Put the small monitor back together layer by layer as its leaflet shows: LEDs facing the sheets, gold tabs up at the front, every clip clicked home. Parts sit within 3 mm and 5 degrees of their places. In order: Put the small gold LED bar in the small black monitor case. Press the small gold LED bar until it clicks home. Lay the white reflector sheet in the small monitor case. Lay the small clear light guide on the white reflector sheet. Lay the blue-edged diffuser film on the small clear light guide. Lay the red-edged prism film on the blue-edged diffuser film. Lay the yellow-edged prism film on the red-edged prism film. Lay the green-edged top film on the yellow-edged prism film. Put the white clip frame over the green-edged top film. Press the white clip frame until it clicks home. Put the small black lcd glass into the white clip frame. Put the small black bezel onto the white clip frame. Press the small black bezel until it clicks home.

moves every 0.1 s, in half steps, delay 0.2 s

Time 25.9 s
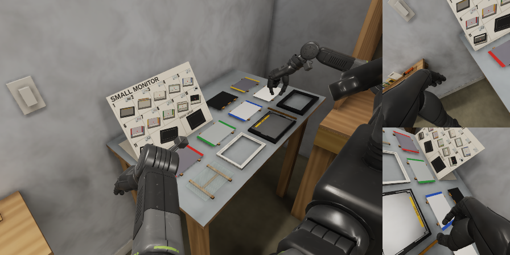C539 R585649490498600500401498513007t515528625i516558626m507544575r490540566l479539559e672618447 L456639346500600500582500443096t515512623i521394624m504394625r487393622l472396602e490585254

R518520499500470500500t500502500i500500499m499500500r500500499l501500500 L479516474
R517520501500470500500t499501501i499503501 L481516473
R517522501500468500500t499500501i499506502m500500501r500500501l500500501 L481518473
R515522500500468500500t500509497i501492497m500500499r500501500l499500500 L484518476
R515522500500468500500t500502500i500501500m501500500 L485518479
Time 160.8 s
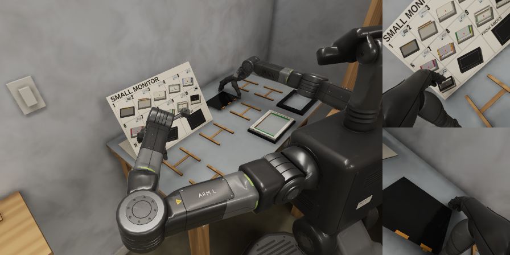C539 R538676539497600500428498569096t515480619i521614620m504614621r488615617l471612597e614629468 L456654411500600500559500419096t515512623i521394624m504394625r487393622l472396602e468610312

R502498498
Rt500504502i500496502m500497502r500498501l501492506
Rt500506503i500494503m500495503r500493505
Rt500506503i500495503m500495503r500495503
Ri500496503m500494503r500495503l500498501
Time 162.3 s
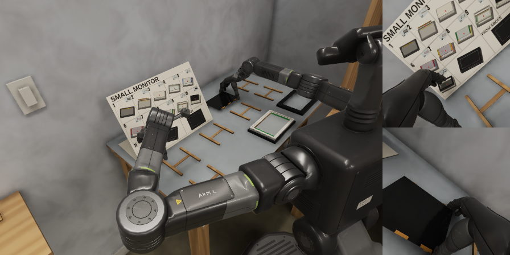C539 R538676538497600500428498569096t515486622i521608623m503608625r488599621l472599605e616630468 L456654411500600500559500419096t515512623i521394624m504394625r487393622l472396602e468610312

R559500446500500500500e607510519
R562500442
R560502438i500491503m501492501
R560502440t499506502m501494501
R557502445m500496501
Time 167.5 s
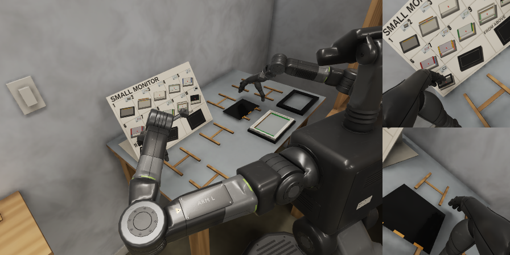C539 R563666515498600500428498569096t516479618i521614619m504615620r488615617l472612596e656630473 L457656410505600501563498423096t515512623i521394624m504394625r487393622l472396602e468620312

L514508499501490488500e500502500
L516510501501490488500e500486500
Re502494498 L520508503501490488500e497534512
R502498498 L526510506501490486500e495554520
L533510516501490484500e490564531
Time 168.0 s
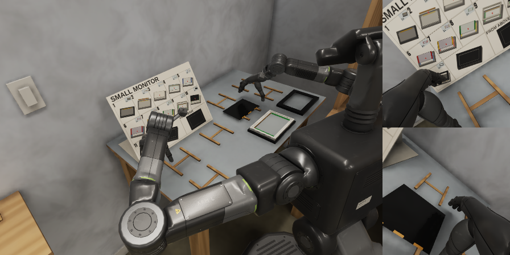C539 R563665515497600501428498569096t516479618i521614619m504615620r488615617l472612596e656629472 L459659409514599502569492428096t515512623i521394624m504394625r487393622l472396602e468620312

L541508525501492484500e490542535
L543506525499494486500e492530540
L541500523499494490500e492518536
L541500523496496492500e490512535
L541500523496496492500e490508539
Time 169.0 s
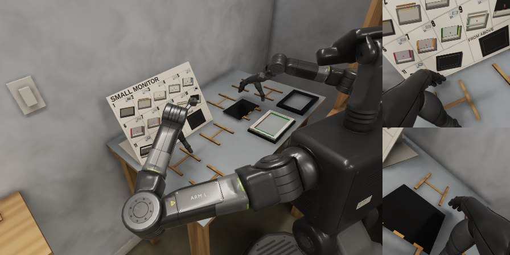C539 R563666515498600501428498569096t516479618i521614619m504615620r488615617l472612596e656629473 L478660421530596501574478436096t515512623i521394624m504394625r487393622l472396602e463630329

L529482518494498506500e493476544
L525482516496498508500e496472540
L523480511496496508500e496472534
L519478509495496510500e498468534
L516480507495496510500e498470528
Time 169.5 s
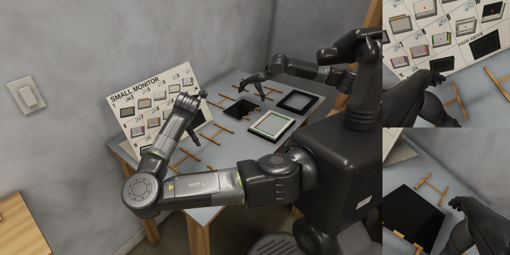C539 R563666515498600500428498569096t516479618i521614619m504615620r488615617l472612596e656630473 L484657425525597497576479439096t515512623i521394624m504394625r487393622l472396602e461624339

L510480505495496512500e500470528
L508482502495496510500e501470522
L506482500495496510500e501470518
L504482500497496510500e503468516
L502484500497496510500e501474512
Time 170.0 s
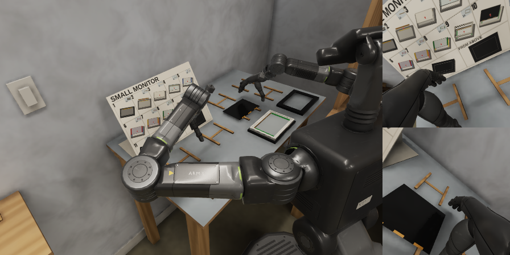C539 R563666515498600500428498569096t516479618i521614619m504615620r488615617l472612596e656629473 L486652426517598494580483443096t515512623i521394624m504394625r487393622l472396602e461617345

L502486500500496508500e502478508
L502490498500496506500e502488508
Le502490504
L500494498
hold
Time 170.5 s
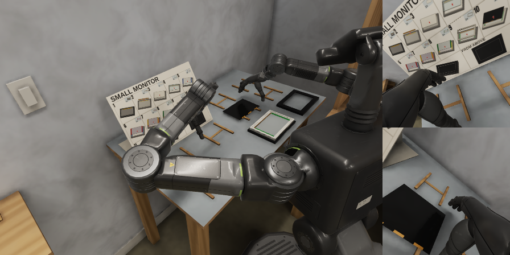C539 R563666515497600500428498569096t516479618i521614619m504615620r488615617l472612596e656629473 L485650426511599494583487445096t515512623i521394624m504394625r487393622l472396602e462612347

hold
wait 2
L502498498r500504501
Li501500500m501500500r500524499l501512505
Li502500500m502500500r501558481l505543504
Li502500500r502558455l507562480
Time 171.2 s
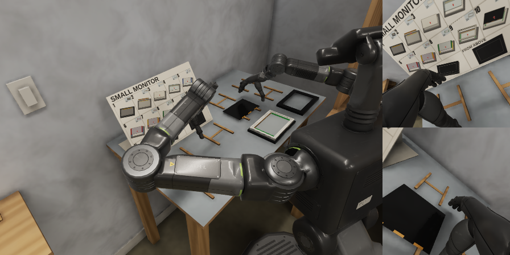C539 R563666515497600500428498569096t516479618i521614619m504615620r488615617l472612596e656629473 L485650426511599494583487445096t515512623i521394624m504394625r487402623l472399604e462611347

Lr503535451l505548456
Ll503520459
hold
Ll500499492
Lr500500498
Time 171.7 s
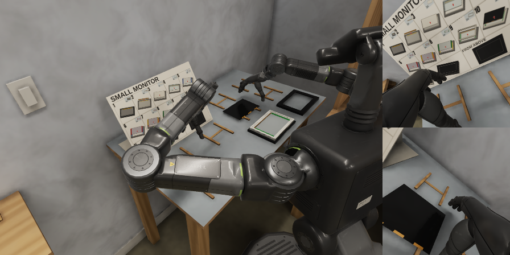C539 R563666515497600500428498569096t516479618i521614619m504615620r488615617l472612596e656629473 L485650426511599494583487445096t515512623i523394624m506394625r490460570l479462564e462611347

Rt500502502i501498502m500499501r500496502l500500501 Lr500500498
Rt500504503i502495503m501497502r499473503l500487508 Lr500500498
Rt500507504i502493504m502494503r501437485l503455509 Lr500500498
Rt500507503i502494503m502493503r502435458l507432485 Lr500500498
Ri501496502m501495503r502460453l505446459
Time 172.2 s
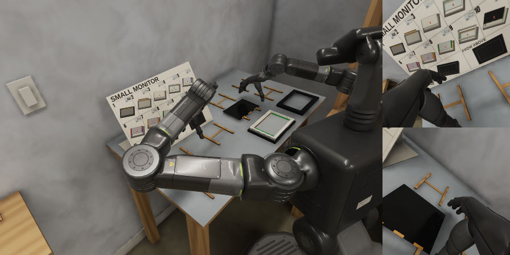C539 R563666515497600500428498569096t515483621i523610622m505611622r488580618l473593606e656629473 L485650426511599494583487445096t515512623i523394624m506394625r490460568l478461560e462611347

Rl504475459
Rr501498487
Rr500500494l501500495
Rl501500498
Rr500500498l500500498
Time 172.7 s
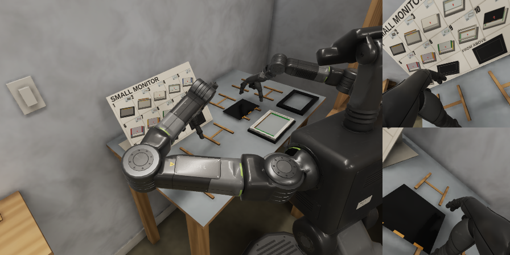C539 R563666515497600500428498569096t515488623i524606624m506607625r490540568l479538563e656629473 L485650426511599494583487445096t515512623i523394624m506394625r490460566l478461560e462611347

R502496500500502500500t500509502i500493501m500497500l500501497 L504498502t500497501i500506501m500503500
R502494500496514496500t500515502i500488501m500491500 L515500517498494500500t500492501i500511501m500508500
R502490502491530491500t499517501i500486501m500488500 L530504534496486498500t500488501i501514501m500512500
R504490504489538489500t499512500i500488500m500488500 L547508553494476494500t500488500i501512500m500512500
R506492506487542491500t500511500i500488500m500488500 L554510565495470490500t500489500i500511500m500512500
R504492504487542491500t500513500i500489500m500488500 L560512572495464488500t500488500i500511500m500512500e534476606
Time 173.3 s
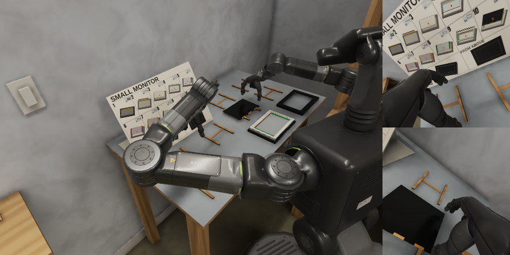C539 R563664515502600495440505580071t515506624i524590626m506594625r490540566l479539560e652627473 L490651432514599492587484453077t515500624i524410626m506406625r490460566l478461560e463610358

R504492504487542491500t500515500i500488500m500488500 L558512568495460488500t500486500i500511500m500512500e538462593
R506492504486540493500t500511500i500488500m500488500 L552508561497458486500t500488500i500512500m500512500e543460583
R506494504486540495500t500509500i500488500m500488500 L549508557497458486500t500490500i500512500m500512500e541482577
R506498504484540495500t500502500i500495500m500488500 L547510557499458486500t500491500i500506500m500512500e540498571
R504500504484540497500t500503500i500496500m500495500 L547512555499458486500t500491500i500505500m500505500e542494565
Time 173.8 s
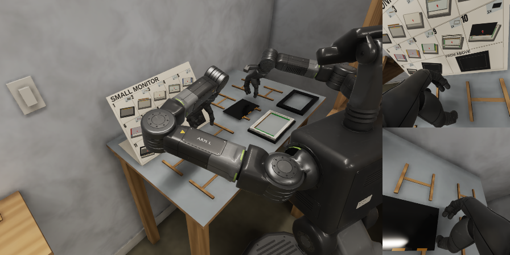C539 R564663516504598482473518594034t515523625i524571626m506575625r490540566l479539560e643624474 L504654449528596495595472485040t515482624i524428626m506425625r490460566l478461560e472604381

R504500504484542497500t500500499m500500499 L545512555501458484500t500497500m500504500e543488557
R504502500484540499500t500505499i500496499m500499499r500500498l500500498 L545510553501458484500t500497500e541498553
R506504500484540499500t500501500i500499500m500497500r500500499l500500499 L547512551503460484500t500493498i499505498m500506498r500500499l500499499e539510550
R506504502484540501500t500502500i500499500m500499500 L547514553503460486500t500498500i500500499m501501500
R504504502486540503500t500504500i500498500m500498500r500501498l500500498 L549514555505458486500i500499500
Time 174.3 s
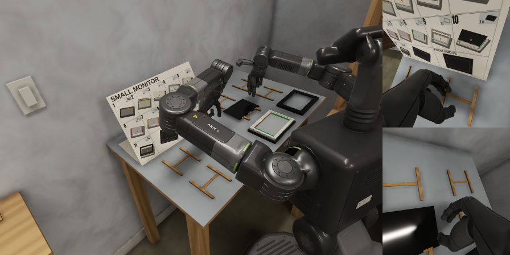C539 R565664517497595468507532594024t515527624i524565625m506568625r490540565l479539559e635623473 L515657464539592507590460519024t515473624i524435625m506434625r490460566l478461560e482603396

R504506500486540503500t500500501i500501500m500499500r500500501l500500501 L551516557507458486500m500498501l501500500
R504506498486542505500t500499500 L554520559507460486500r500500501
R504504498486542505500 L554522559507462488500
R506506498486540507500t500499500 L551526555507468490500
R506508498486540507500 L541524547506474492500
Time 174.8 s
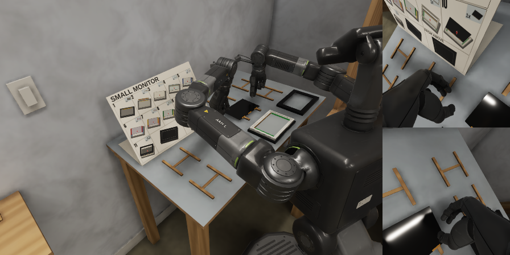C539 R565666517481589460537545581024t515528624i524567625m506567625r490540566l478539560e631624473 L528662480544586526573449546025t515473624i524433625m506434625r490460566l479461559e494608408

R504508498485540509500 L528524532506482494500
R502506496487538509500 L517522517504490496500
R502504496494524506500 L508514506502496498500
R502502496498510502500
R500498498
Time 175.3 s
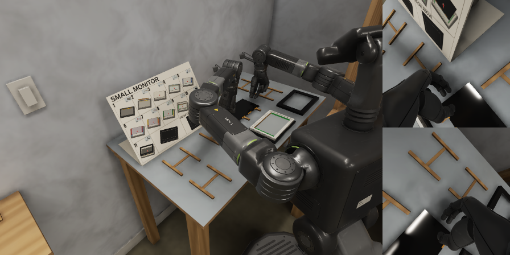C539 R565668517463583459556556562025t515527624i524567625m506567625r490540566l478539560e631627473 L535668488543583535563445554025t515473624i524433625m506434625r490460566l479461559e501613413

hold
hold
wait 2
R498496496 L498498496
hold
hold
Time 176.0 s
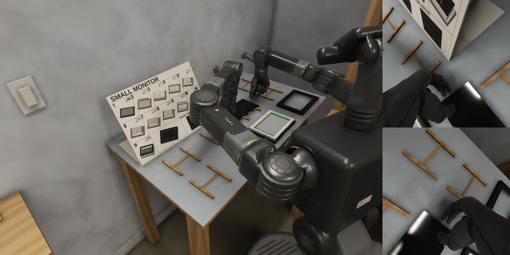C539 R565668518462583459557556560025t515527624i524567625m506567625r490540566l478539560e631627473 L535668488543583535563444554025t515473624i524433625m506434625r490460566l479461559e501613413

hold
R496506496 L498508498502498500500
R494514496500502500500 L496516498
R494520494 L498522498502498500500
R496516496 L500518498
R496512494 L502510500
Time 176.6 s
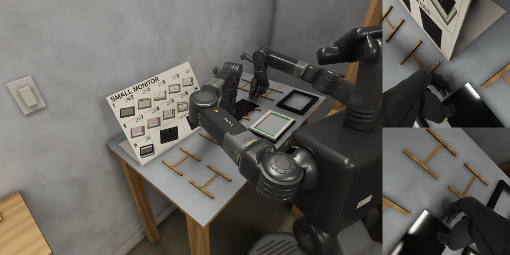C539 R565670517461583460557556560025t515527624i524567625m506567625r490540566l478539560e630628472 L534670488543583536563444554025t515473624i524433625m506433625r490460566l479461559e500614413

R496504494 L504502502
R494500492 L506500502
R494498492e498494502 L508500502
R494498492 L506498502
R496496494 L504496502
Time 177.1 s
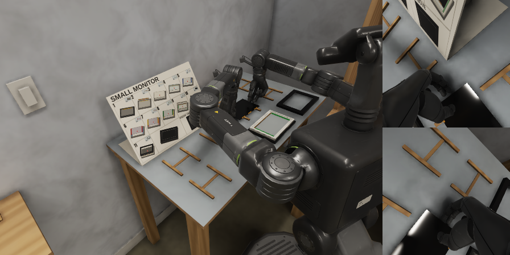C539 R563672516461583460557556560025t515527624i524567625m506567625r490540566l478539560e630629472 L535673489543583537563444554025t515473624i524433625m506433625r490460566l479461559e501615413

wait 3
R498496496i500499500 L502498498
hold
R496496494 L502496500
R496494494i500498500 L502494500
L502492498i500502500
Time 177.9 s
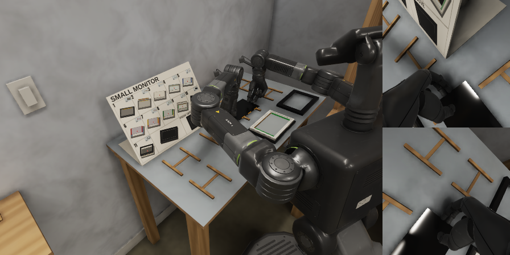C539 R563672516461583460557556560026t515527625i524568626m506568625r490540566l478539560e630629473 L536673490542583537563444554026t515473624i524432625m506433626r490460566l479461559e502615414

R498492496m501497500 L502492498
R498490496 L502490498i500503500m501502499
R496486496i499497499m500496499 L502488500
R496482496 L502482500i500504499
R496478496 L502478498m500503499
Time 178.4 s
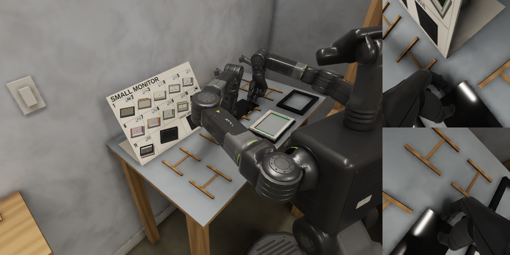C539 R563671515462583460557556560026t515527625i524567626m507569626r490540566l478539560e630628473 L536671490542583537563444554026t515473624i524432626m507432626r490460566l479461559e502614414

R498474494m500496499 L502474498i499503499m499504499
R498470494 L502472498m499504499
R498470494 L502470500m499504499
R496470496m500495499 L504470500i500503500m500505499
R496478494 L504478498
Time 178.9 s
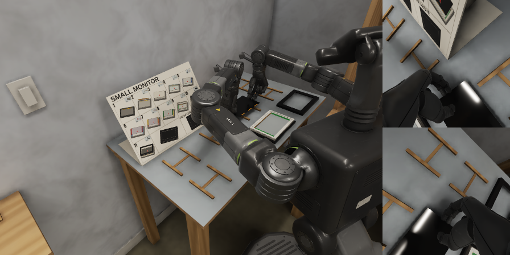C539 R563665515461583460558556560025t515527625i523567625m507568626r490540566l478539560e630625473 L536666490542583537563444554026t515473624i523433625m506432626r490460566l479461559e503612414

Rm500495498 L504488498m500505498
hold
Lm499506498
hold
R500498492i500498500m499494498 L506496496i500502499
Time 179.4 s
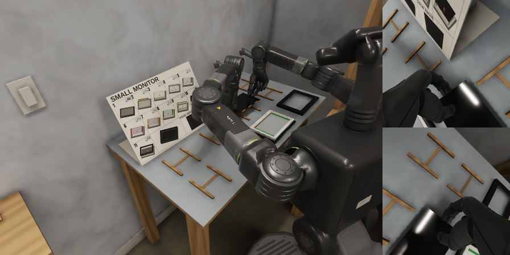C539 R563662515462583460558556560025t515527625i523567625m507568625r490540566l478539560e629624473 L536663490542583537563444554025t515473624i524434626m506432626r490460566l479461559e503610414

R514496475 L521496479m500506498
R527496456498498500500 L536494460500500498500
R538494442498496500500m500494498 L549494445500498498500m500506498
R542494436496496500500 L552494439500496496500
R542494436496496498500 L554494439498496496500
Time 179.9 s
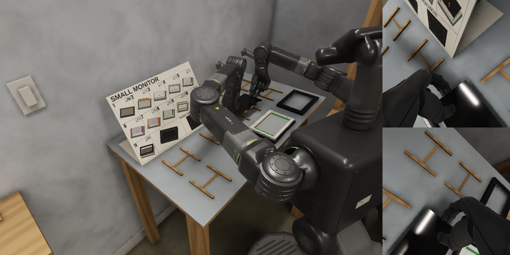C539 R568662509462583460557555560025t515527625i523566626m506568626r490540566l478539560e638626474 L541662484542583536562444555025t515473624i524434625m506432625r490460566l479461559e500610412

R542496436496496498500 L552494441
R540496438496494498500m500493498 L552494441498498496500
R542498436494494498500i501499499 L552496439498496494500
R542498436m500493497 L550496439m500507498
R542498436496496498500 L552498439498496496500i500501500
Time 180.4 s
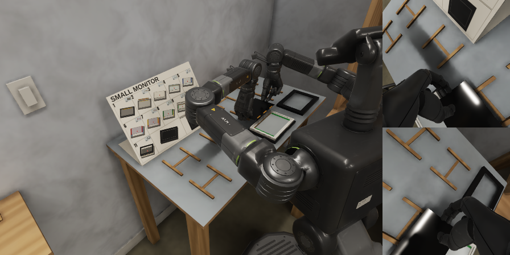C539 R579661496465583457556555561025t515527625i524567625m507568626r490540566l478539560e651630473 L554662469543583536559444558025t515473624i524434625m506432625r490460566l479461559e497609410

R542498436496496498500i500499500 L552498439
R540500438496496498500m499493498 L550500441498498496500
R535504446496496498500 L543502451498498496500
R527506456 L534504462
R514504471 L521504477i499501500
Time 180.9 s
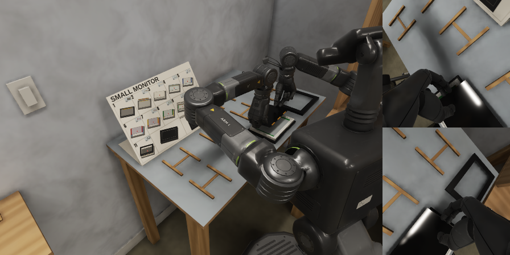C539 R590661482468583455556555562025t515527625i524566625m506567625r490540566l478539560e663633471 L565662455544582536556444560025t515473624i524434625m507432625r490460566l479461559e497609410

R503502484 Lm499508497
hold
Ri499500501m500492498
hold
R496502494 L502500500m500508497
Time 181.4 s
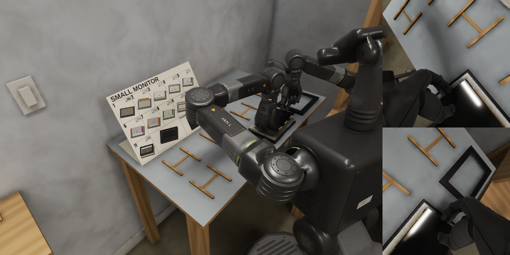C539 R592662479469583454556555562025t515527625i524567625m506567625r490540566l478539560e665634470 L568663452544583536556444561025t515473624i523433625m506432625r490460566l479461559e497609410

R496508496 L500508500i501501500
R494514496500500500500i500499499 L498514500502500498500
R494516496m500491497 L496516502m501508498
R494516496 L496516500
R496514494 L500514500502500498500
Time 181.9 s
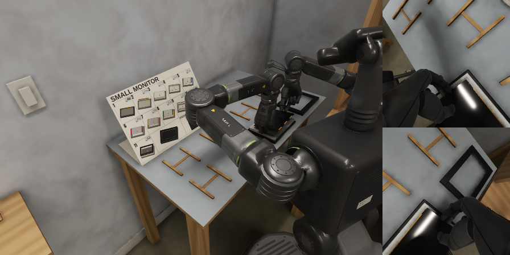C539 R592664479469583454556555562025t515527625i523566625m506567626r490540566l478539560e665635470 L567665452544582536556444561025t515473624i524434625m506433625r490460566l479461559e497611410

R496510496 L500510500
R494504496i500501500 L496504500m499508497
R490502495 L494500500i500499500
R488500495 L492500500
R490498495 L494498502
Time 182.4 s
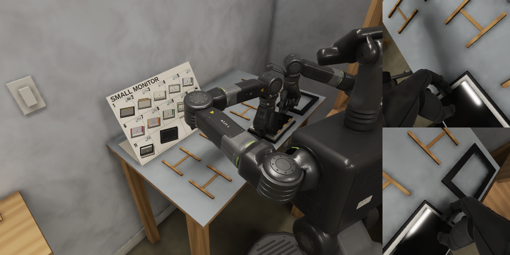C539 R592667479469583454556555562024t515527625i523566625m506566625r490540566l478539560e665636470 L566667452545582536556443560024t515473624i524435625m507434625r490460566l479461559e496612410

R492498496i501501501m499493497 L494498502i500498500
hold
Rm500494498
R494498496m500494498 Lm500505498
hold
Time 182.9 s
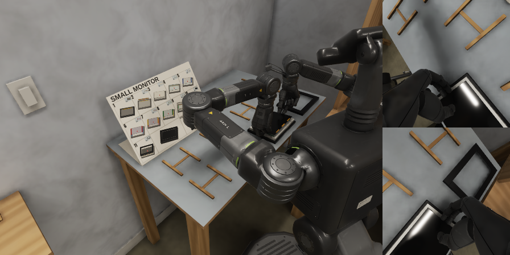C539 R591667479469583454556555562025t515527625i524567626m506566625r490540566l478539560e664636470 L565668452545582536556443560024t515473624i524433625m506435624r490460566l479461559e495612409

Rm500494498 Lm500504499
R496498496500500500500 Li500501500
R498498496i499500500 L498498498m500503499
R500498498e504488500 Lm500503499
R502498500e508482500 L496500496m500502500
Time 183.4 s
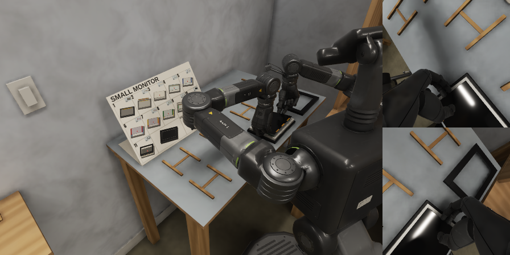C539 R590667480469583454556555562025t515527625i524567626m506566625r490540566l478539560e664636470 L565667452545582536556443560024t515473624i524433625m506436624r490460566l479461559e495612409

R502498502m500495498e508480500 L494500494m500501500
R504498502e508484500 L491500491
R508494506m500498499e510484499 L491496489m500498501
R508490506e512484499 L491490487m500496501
R508480506m500504502e508476500 L493480490
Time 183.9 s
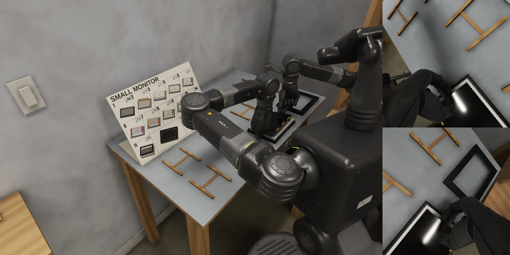C539 R591667481469583454556555562022t515527625i523567626m506562623r490540566l478539560e666632470 L564668450545582536556443560023t515473624i524434625m506437624r490460566l479461559e493612408

R506470502m500505502e506468502 L493470492
R504460502e504462502 L494462494
R502470500e502472502 L496472494
L498486496
hold
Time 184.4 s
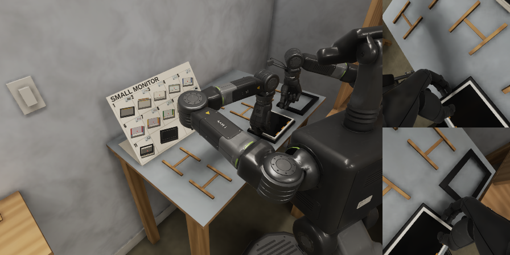C539 R593660482469583454556555562025t515527625i523567626m506566625r490540566l478539560e668624470 L562661449545582537556443560025t515473624i524434625m506433625r490460566l479461559e492609406

hold
hold
R505490512504488498500t500496500i500503500m500504500e500484500 L473490488500508502500
R510486527508476494500e500468500 L443480481498516504500
R516486537512468493500e504456498 L412474471496528508500
R516492539512462493500e506452496 L396476466493536512500
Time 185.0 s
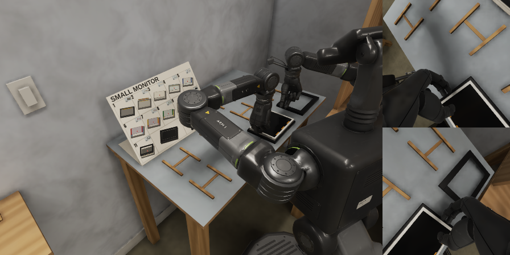C539 R594660484472584454553554565029t515525625i523569626m506569625r490540566l478539560e668621470 L560660448545582535558443558025t515473624i524434625m506433625r490460566l479461559e489608403

R518496539514460495500e510462495 L390478465493544516500e448478437
R518496537516460495500e512478495 L392478465493548518500e456460433
R518500533516462497500e512494495 L398482466493550518500e462450434
R516498531516462497500 L404482468495550518500e468460434
R514500529516462499500 L408484470497550518500e474460434
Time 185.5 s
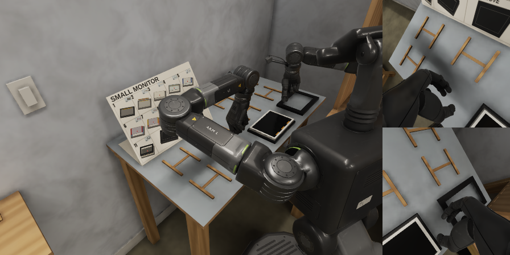C539 R599659494491590458531543585032t515523625i523570626m506570625r490540566l478539560e671614469 L534655439544588514581454537025t515473624i524434625m506433625r490460566l479461559e477601387

R514502527516460499500 L412486469499552518500e476474436
R514502527516460501500 L416486471501550518500e470488430
R516502527516460501500 L416488469503550520500
R516504527516462503500 L416490469505550518500
R516502527516462503500 L414488469505552518500
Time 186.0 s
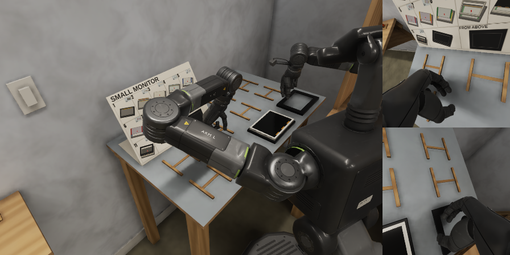C539 R603660503505596471497529596032t515523625i523570626m506570625r490540566l478539560e676615467 L509652430531595495595469495025t515473624i524434625m506433625r490460566l479461559e469596369

R516504527514462505500 L414492467507550516500
R516504529514460507500 L410492466509550517500
R518506529514460507500 L408492464509550517500
R518508529516462507500 L404492462511552517500
R520512531513462509500 L398496460511550515500
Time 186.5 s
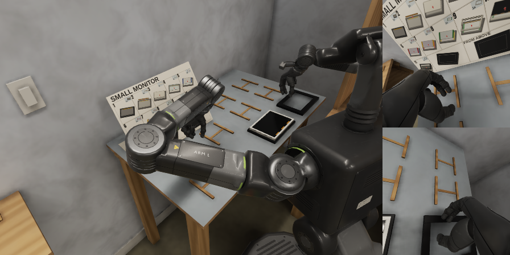C539 R607661511508598484467518593032t515523625i523570626m506570625r490540566l478539560e684618463 L488650423516598491589482457025t515473624i524434625m506433625r490460566l479461559e463604345

R520514533511462511500 L394500459513548511500
R522520533511462511500 L400504462511540509500
R522524531511464511500 L412508465509534509500
R518528525509470509500 L435516474506524506500
R513528517506478506500 L459520483504516504500
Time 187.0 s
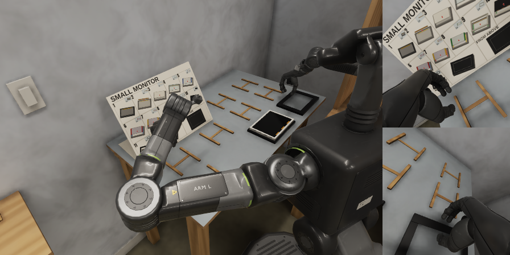C539 R611665519504600496437505578032t515523625i523570626m506570625r490540566l478539560e691622459 L463651413503600497566496425025t515473624i524434625m506433625r490460566l479461559e465617317

R506518506 L480516493
L494506496502502500500
R500498500 L500498498
hold
hold
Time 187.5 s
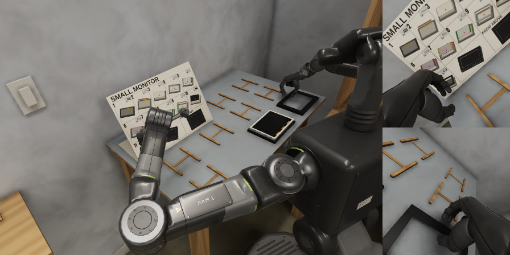C539 R613670523500600500428500569032t515523625i523570626m506570625r490540566l478539560e692624458 L455654410501600500559499419025t515473624i524434625m506433625r490460566l479461559e467619312

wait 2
L502498502
L504498502
hold
R502500500
hold
